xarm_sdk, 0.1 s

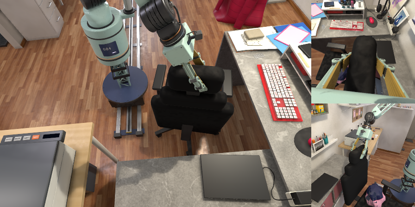R 803 437 1131, 19 47 -86, 92 -39 0, 89. Base. Camera 1251 183 1748, -52 4 -85, 22 97 -8
arm.set_servo_cartesian([802.8, 436.6, 1131.0, -179.7, -30.7, 67.2])
arm.set_gripper_position(431)
base.move(0.0, 0.0, 0.0)

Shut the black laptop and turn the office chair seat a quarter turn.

arm.set_servo_cartesian([809.5, 467.9, 1131.0, -180.1, -31.6, 72.6])
arm.set_gripper_position(384)
base.move(0.1, 0.0, 0.0)
